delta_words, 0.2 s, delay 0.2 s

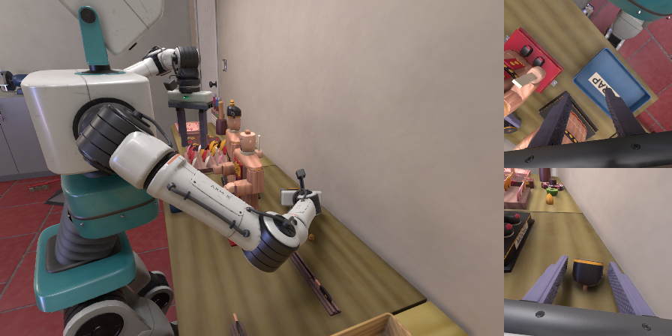R 164 490 878, -1 36 93, 100 0 1, 68. L -185 281 817, 0 100 0, -96 0 27, 57. Base. Camera 518, 1 41 91, 100 -1 0

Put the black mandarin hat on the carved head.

R down 7 near 1 tipaway 0 close 40
